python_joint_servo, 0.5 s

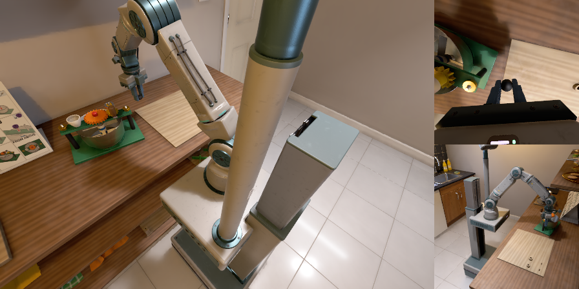R joints -15 33 -20 94 13 55 -25, 600 7 150, 1 -1 -100, 28 -96 1, 23. Torso joints 509. Base. Camera -166 336 678, 43 -52 -74, -72 -69 6
arm.servo_j([-0.269, 0.574, -0.355, 1.634, 0.224, 0.966, -0.442])
arm.gripper.move(0.023)
torso.move(0.509)
base.move(0.000, 0.000, 0.000)

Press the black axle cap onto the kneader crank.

arm.servo_j([-0.466, 0.522, -0.374, 1.502, 0.196, 1.151, -0.223])
arm.gripper.move(0.000)
